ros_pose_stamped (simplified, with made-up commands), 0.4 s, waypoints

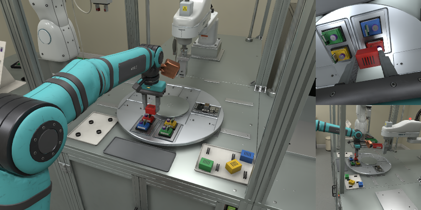R 765 -278 114, 0 -1 -100, 36 93 -1, 43. Base. Camera -47 -308 647, 84 0 -54, 0 -100 0
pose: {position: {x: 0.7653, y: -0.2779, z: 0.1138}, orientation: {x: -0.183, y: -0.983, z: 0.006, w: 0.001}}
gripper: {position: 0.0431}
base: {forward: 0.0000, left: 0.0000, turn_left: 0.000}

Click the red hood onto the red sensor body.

pose: {position: {x: 0.7752, y: -0.2619, z: 0.1145}, orientation: {x: -0.183, y: -0.983, z: 0.003, w: 0.000}}
gripper: {position: 0.0318}
